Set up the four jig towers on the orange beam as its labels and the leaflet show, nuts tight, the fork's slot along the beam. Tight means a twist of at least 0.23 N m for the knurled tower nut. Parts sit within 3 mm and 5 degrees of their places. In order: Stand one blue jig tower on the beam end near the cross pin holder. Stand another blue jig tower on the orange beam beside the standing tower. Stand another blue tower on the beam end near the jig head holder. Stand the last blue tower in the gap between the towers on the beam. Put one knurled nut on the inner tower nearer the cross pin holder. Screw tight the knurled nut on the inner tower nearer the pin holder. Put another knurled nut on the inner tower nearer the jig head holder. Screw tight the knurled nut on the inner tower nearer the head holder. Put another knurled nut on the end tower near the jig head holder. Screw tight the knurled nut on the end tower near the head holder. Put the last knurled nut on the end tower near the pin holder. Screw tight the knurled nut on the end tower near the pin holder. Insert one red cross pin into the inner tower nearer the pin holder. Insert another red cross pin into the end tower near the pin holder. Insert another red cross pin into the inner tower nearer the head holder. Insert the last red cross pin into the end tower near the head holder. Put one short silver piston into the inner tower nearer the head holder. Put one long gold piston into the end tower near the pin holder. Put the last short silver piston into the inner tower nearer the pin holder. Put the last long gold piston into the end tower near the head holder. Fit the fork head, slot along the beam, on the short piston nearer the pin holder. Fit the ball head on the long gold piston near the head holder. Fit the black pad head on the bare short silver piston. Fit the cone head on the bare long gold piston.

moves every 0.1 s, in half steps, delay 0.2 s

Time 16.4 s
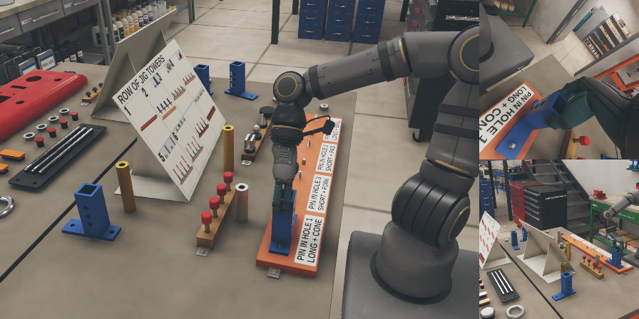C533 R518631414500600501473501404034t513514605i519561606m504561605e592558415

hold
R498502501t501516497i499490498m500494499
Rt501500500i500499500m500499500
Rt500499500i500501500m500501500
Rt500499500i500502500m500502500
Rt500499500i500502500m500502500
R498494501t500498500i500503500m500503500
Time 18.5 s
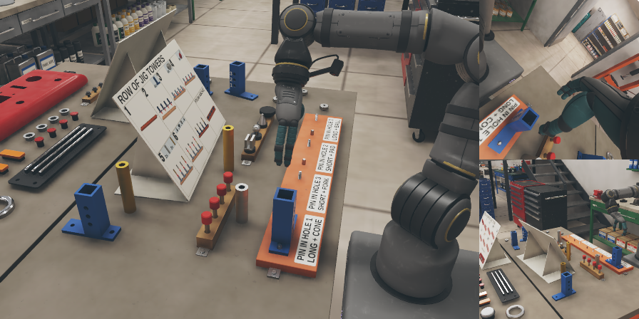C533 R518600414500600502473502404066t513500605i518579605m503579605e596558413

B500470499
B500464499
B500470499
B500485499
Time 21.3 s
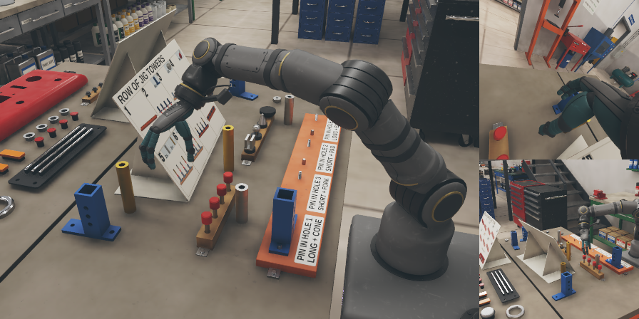C533 R458616426503596472406493465066t513500605i518579605m503579605e538570399

R387526497487550494500
R387526497487548494500
R387524497485548495500
R391524500488548495500
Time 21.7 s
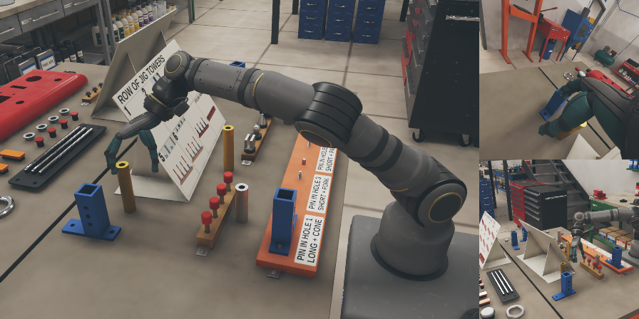C533 R439620426499594465400496493066t513500605i518579605m503579605e529580402

R397526498488546495500
R419528497492536498500
R442530497493524500500
R468522498
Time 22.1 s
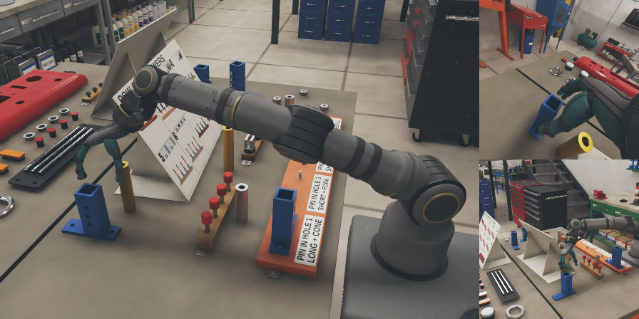C533 R422625426493591460402501518066t513500605i518579605m503579605e522592409

hold
hold
hold
hold
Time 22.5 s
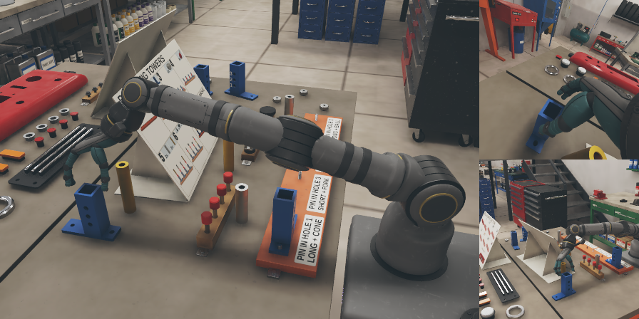C533 R418628426491591459403501523066t513500605i518579605m503579605e521597412

hold
R501498502500502500500
R501496502
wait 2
R503498501
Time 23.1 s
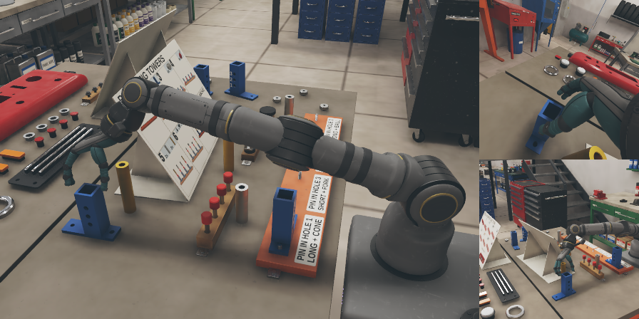C533 R418628426490591459403500524066t513500605i518579605m503579605e521596412

hold
hold
hold
hold
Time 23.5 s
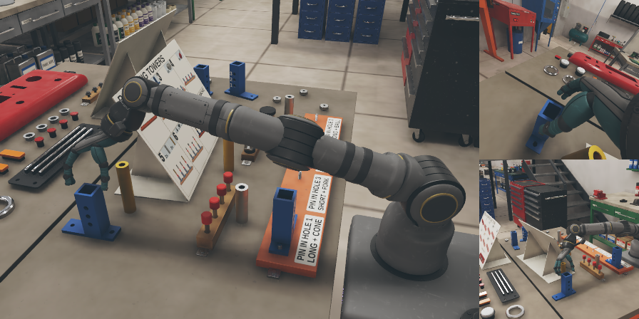C533 R418628426490591459403500524066t513500605i518579605m503579605e521596411

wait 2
R500530500t500505500i500493500m500494500
R500558500t500510500i500487500m500489500
R500566500t500511500i500487500m500488500e493516476
R500552500t500511500i500487500m500488500
R501530502t500510500i500488500m500488500
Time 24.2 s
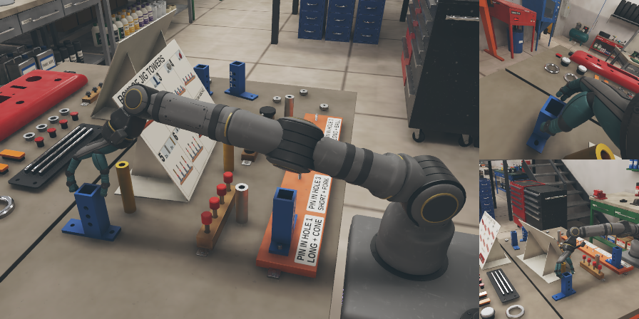C533 R418634426490591459403500524048t513508605i518568605m503569605e520597409

R501514502t500510500i500496500m500489500
Rt499500500i500499500m500499500
Rt500509498i499493498m500497498
Rt501521495i499485496m500493497
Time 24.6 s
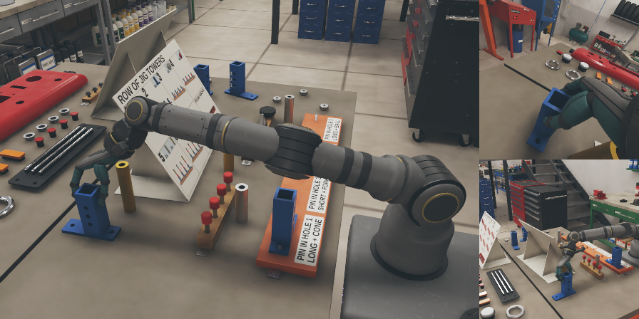C533 R418638426490591459403500524037t513514605i518563606m503563606e520598408

Rt502528491i499480494m500489496
R503490501
R501478502t502528491i499479494m500487497
R501456502
R501440502i500479494
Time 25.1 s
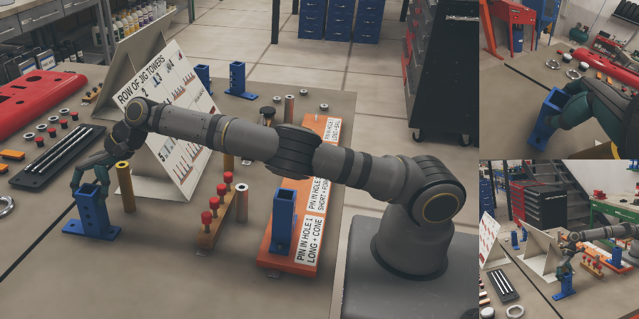C533 R418638426490591459403500524034t513516604i517562605m503563605e520598408

R504444502
R505460504
Rt504530491m501489496
hold
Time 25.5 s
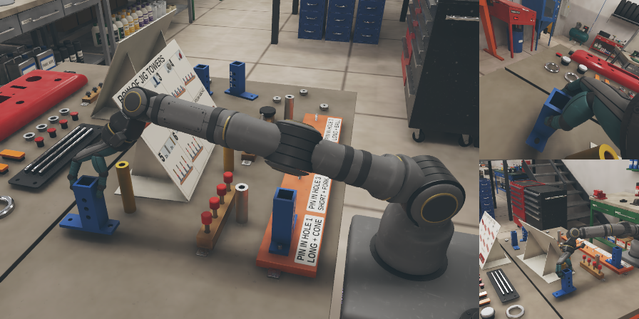C533 R418631426491591459403501524034t512515604i518561605m503562606e520597410

R503490501
hold
hold
hold
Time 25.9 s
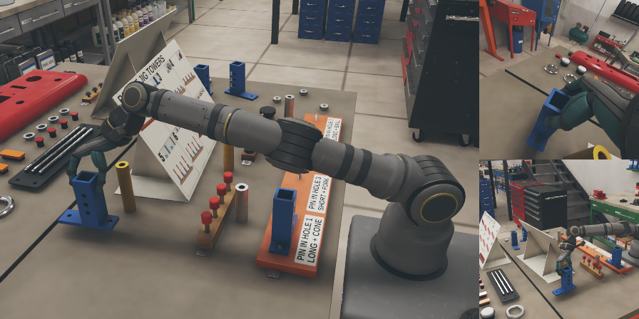C533 R418630426491591459403501524034t512515605i518561605m503562606e520597410

hold
hold
R515464498501508502500
R529434494501518502500
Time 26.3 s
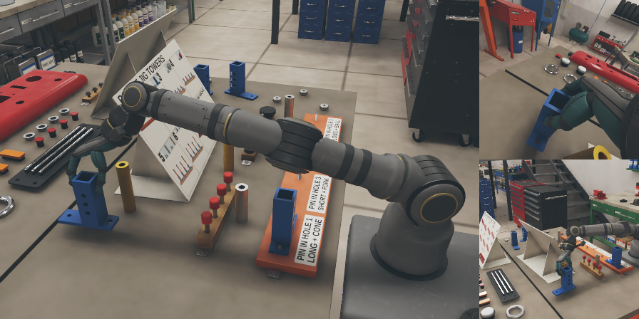C533 R418630426491591459403501524034t512515605i518561605m503562606e520597410

R545400490501530502500t505530490
R554382489500538500500e545426420
R557374490500542500500
R558370489500542500500
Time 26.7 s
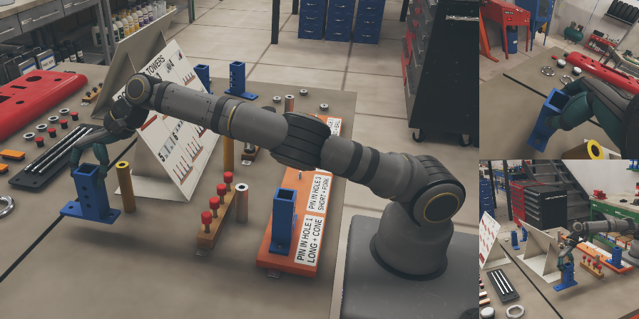C533 R422620424486591461406500534034t512515605i518561605m503562606e525586400

R558368489500544500500
R558366489500544500500
R558366489500544500500
R555374491500540500500e528480477
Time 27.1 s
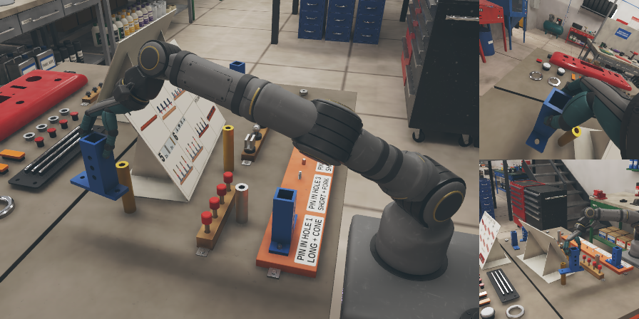C533 R430600422477591465417500555034t513515604i518561605m503562606e533577390

R541408494500530500500e515490486
R524446497e506498494
Re503500501
hold
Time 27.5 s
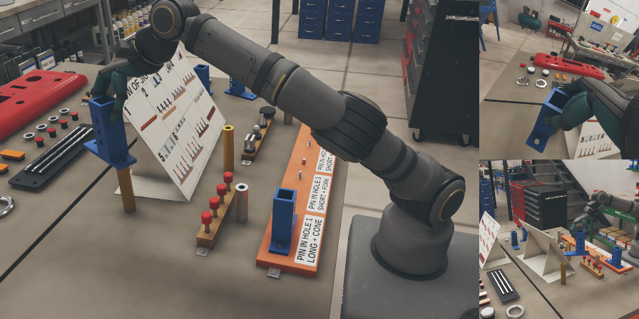C533 R438583421470591470430500572034t513515604i518561605m503562606e537575387

hold
hold
B498498500
B493491500
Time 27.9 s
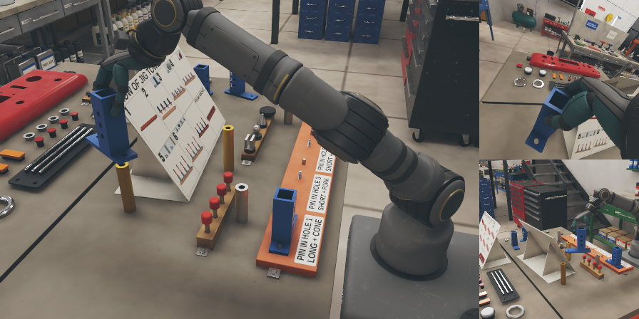C533 R438582420469591471431500573034t513515604i518561605m503562606e537575387

B486480500
B479470500
B473461500
B468454500
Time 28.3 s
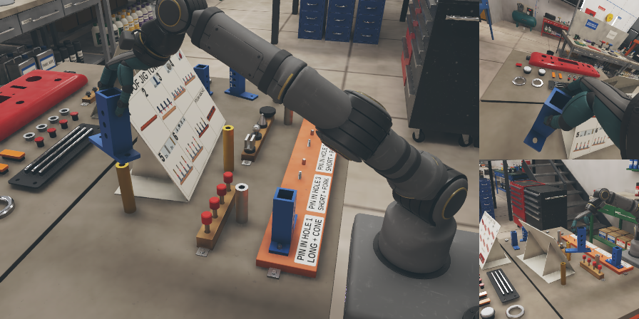C533 R443582424470591471431500572034t513515604i518561605m503562606e544575393

B464449500
R504494502 B461446500
B461445500
B462447500
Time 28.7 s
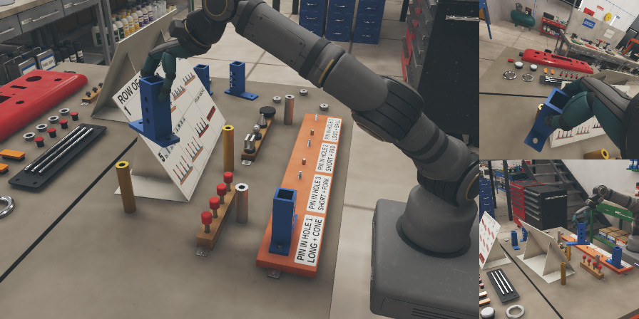C533 R462582439470591471431500573034t513515604i518561605m503562606e563575408

B465450500
B469456500
B474463500
B480473500
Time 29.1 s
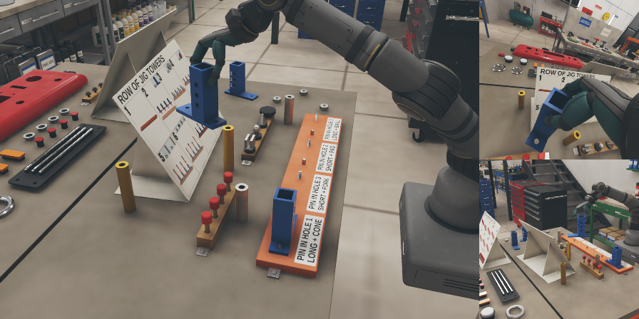C533 R483582456469591471431500573034t513515604i518561605m503562606e583575424

B487483500
hold
hold
hold
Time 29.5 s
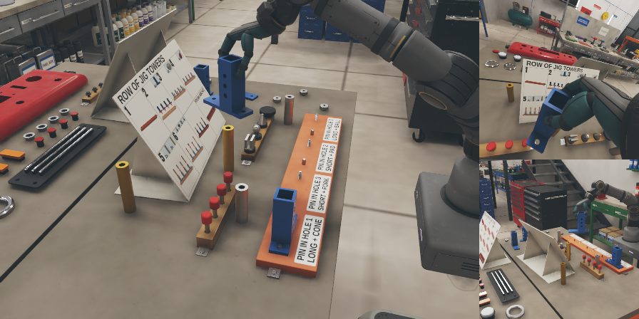C533 R493582464469591471431500573034t513515604i518561605m503562606e591575430

hold
hold
R510492501500506500500
R517496497500512500500
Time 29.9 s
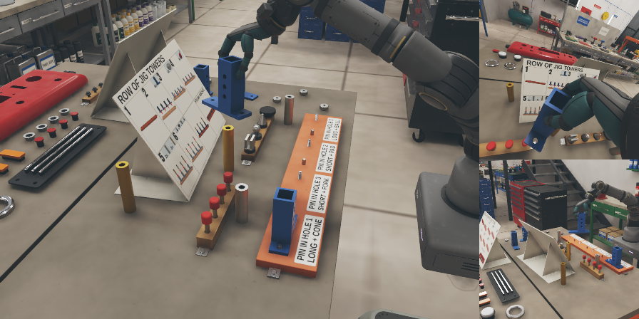C533 R492582463470591471431500572034t513515604i518561605m503562606e591575430

R528516493500520500500
R539536491500528500500
R551552488500538500500
R560558488500544500500
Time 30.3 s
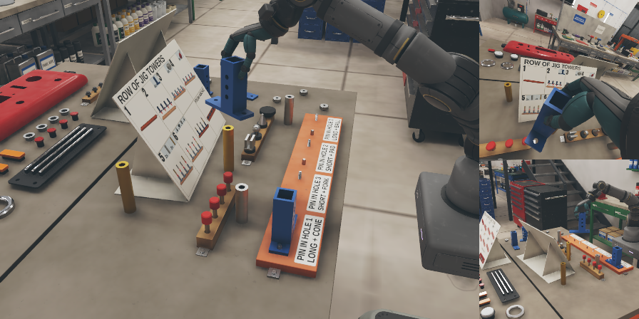C533 R495584463468591473437500577034t513515604i518561605m503562606e594575424

R565560485500548500500e538546408
R568560485502550499500e534556412
R567560484502552499500
R567560484502552499500
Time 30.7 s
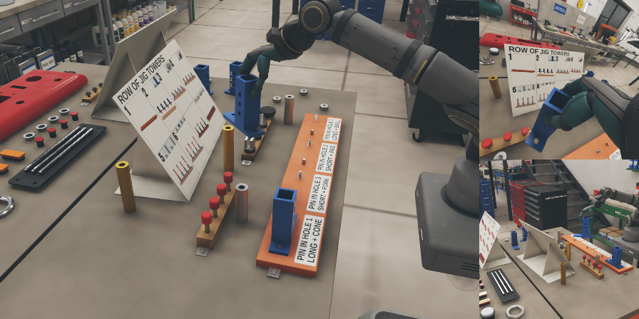C533 R504594460462590481457501590034t513515604i518561605m503562606e600581409

R568558485500554500500
R568558485500554500500
R566560486500552500500
R564562486502552499500
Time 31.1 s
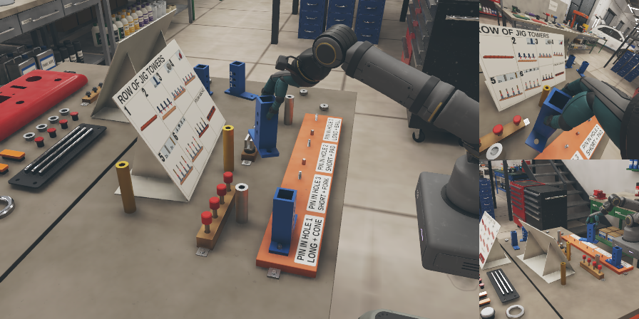C533 R514605458458590493485501599034t513515604i518561605m503562606e605592398

R559562486502548499500
R554558489502544499500
R545552490501536497500
R535544493499528498500e506546487
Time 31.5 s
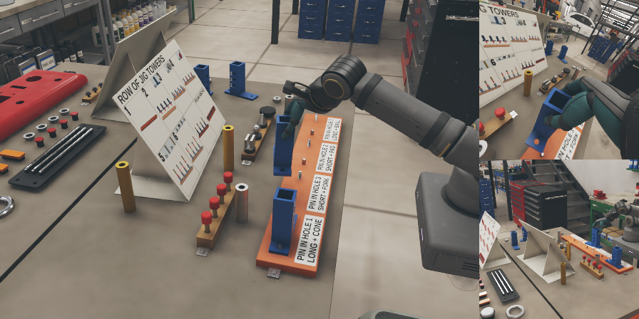C533 R524616455457590505513500599034t513515604i518561605m503562606e609603392

R523532496499518498500e507532491
R513520499500510500500
R508508502
hold
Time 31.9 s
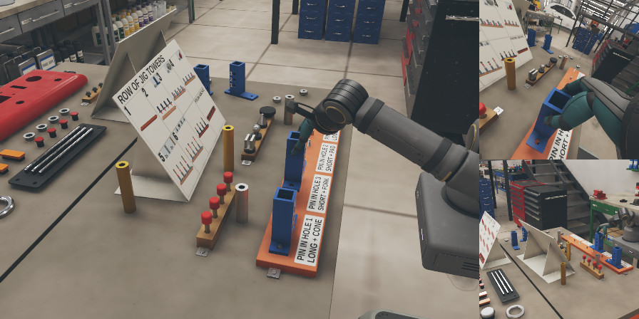C533 R529624454459591512528500596034t513515604i518561605m503562606e610609390

hold
hold
Rt504530491m500488496
hold
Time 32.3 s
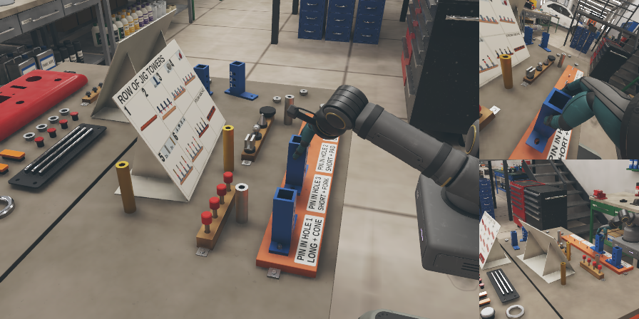C533 R530625454459591512529500596034t513515604i518561605m503562606e610609390

R501494502
hold
hold
hold
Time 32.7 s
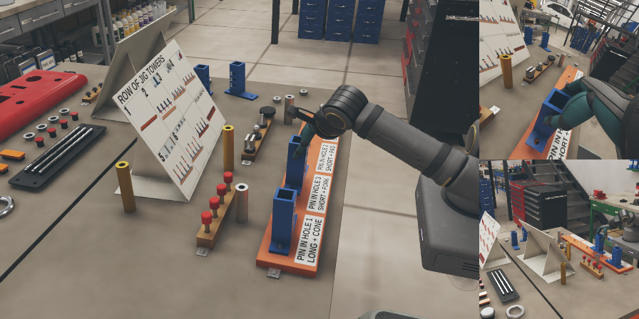C533 R530625454459591512529500596034t513515605i518561605m503561606e610609390

R502494503
hold
hold
hold
R504496502
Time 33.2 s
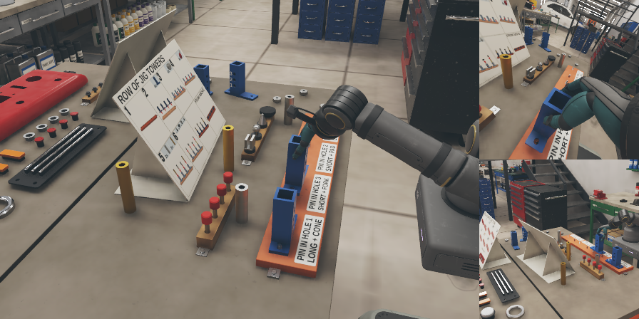C533 R530625454459591512529500596034t513515605i518561605m503561606e610609390

R504498502
R506500503500498500500
R506500503
R506500503
R506500503500498500500
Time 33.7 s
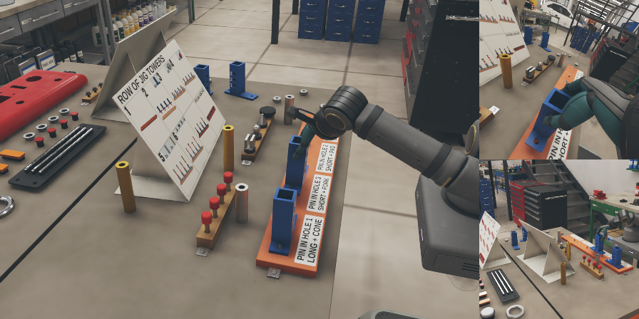C533 R530626454459591512529500596034t514515605i518561605m503561606e611610389

R505504501
R504508502
R503514501t502530491
R501518502
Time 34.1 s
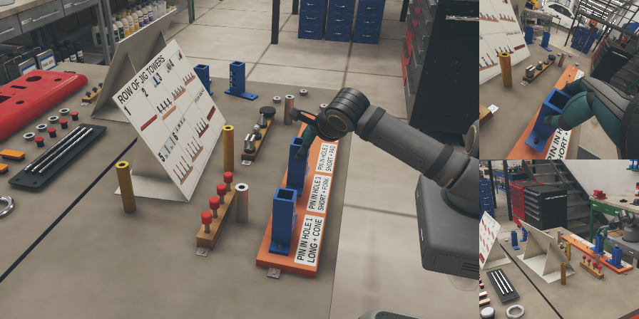C533 R531627454459591512528500596034t514515605i518561605m503561606e612610389

R501522502
R499524503
R499516503
hold
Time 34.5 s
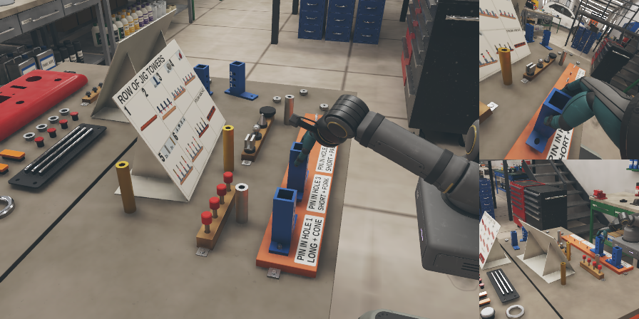C533 R531631454459591512528500596034t512514604i518561605m503561606e612612388

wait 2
R501502502t502516497i500490498m500494498
R501500502t499500500i499500500m500499500
Rt500499500i500501500m500501500
Rt500499500i500502500m500502500
Rt500499500i500502500m500502500
